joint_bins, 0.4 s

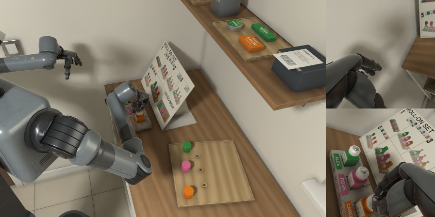R joints 23 32 -42 106 10 -75 54, 583 -120 112, 1 0 -100, 100 -2 1, 11, tips 17 33 124, 25 61 125, 6 60 126, -13 40 67. L joints 26 65 -36 129 33 -85 72, 544 236 236, 0 0 -100, -97 -26 0, 96, tips 17 13 122, 29 -106 123, 6 -107 125, -18 -107 121. Torso joints 761. Camera -224 -674 1059, 64 33 -70, 48 -88 2

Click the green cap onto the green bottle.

129 128 129 130 129 125 127 30 128 128 128 128 128 128 128 125 126 128 128 128 128 128 128 128 128 128 128 255 128 128 128 128 128 128 128 128 128 128 128 128 128
